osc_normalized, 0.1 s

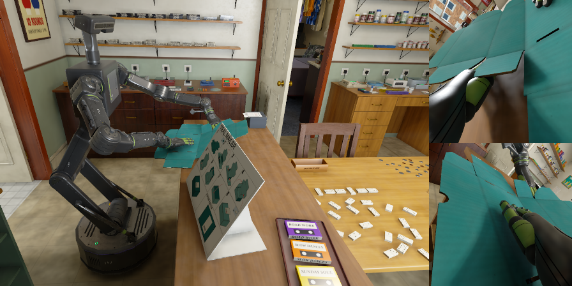R 436 -123 837, 22 24 -95, 61 73 32, 30, tips 56 104 74, 27 143 97, 4 155 99, -17 146 96, -39 122 87. L 655 75 852, 22 -19 -96, -24 94 -25, 29, tips 55 -104 74, 26 -143 98, 5 -154 101, -17 -144 98, -40 -121 88. Base. Camera 503 -1402 1538, 9 89 -44, 100 -9 3

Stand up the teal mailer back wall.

[0.000, 0.000, 0.000, 0.000, 0.000, 0.000, 0.45, 0.000, 0.000, 0.000, 0.000, 0.000, 0.000, 0.000, 0.000, 0.000, 0.000, 0.000, 0.000, 0.002, -0.019, 0.026, -0.033, -0.036, 0.009, 0.016, 0.078, -0.042, 0.37, -0.014, -0.004, 0.001, 0.000, 0.000, 0.000, 0.000, 0.000, 0.000, 0.000, 0.000, 0.000, 0.000, 0.000, 0.000, 0.000, 0.000, 0.000]
